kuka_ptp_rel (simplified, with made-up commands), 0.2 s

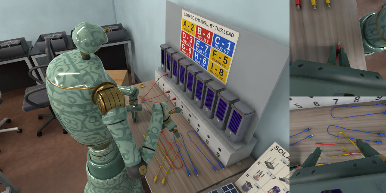R joints -1 35 -10 138 68 -122 74, 359 -273 152, 37 1 -93, 0 -100 -1, 110. L joints 19 23 -52 103 82 -97 -40, 277 32 15, -25 -44 -86, -87 49 0, 11. Torso joints 364. Base. Camera -108 -829 981, 38 68 -63, 85 -53 -6

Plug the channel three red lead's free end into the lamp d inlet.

R: PTP_REL {A1 -0.04, A2 0.00, A3 -0.01, A4 0.08, A5 -0.01, A6 -0.04, A7 0.06}
L: PTP_REL {A1 0.51, A2 0.47, A3 -0.17, A4 1.52, A5 0.87, A6 -0.99, A7 1.65}
L: GRIP(5.4)
